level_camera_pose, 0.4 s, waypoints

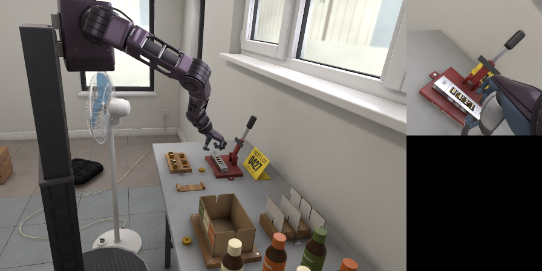R 83 521 1138, 0 100 0, 97 0 23, 29, tips 13 11 90, 13 68 91, 5 36 62, -9 34 54, -18 32 49. Base. Camera 612, 2 37 93, 100 -6 0
R521630534500600500597500523029t500500500i500500500m500500500r500500500l500500500 B500500500

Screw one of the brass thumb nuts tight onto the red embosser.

R518630533500600500597500523029i499500500r500500501l500501501
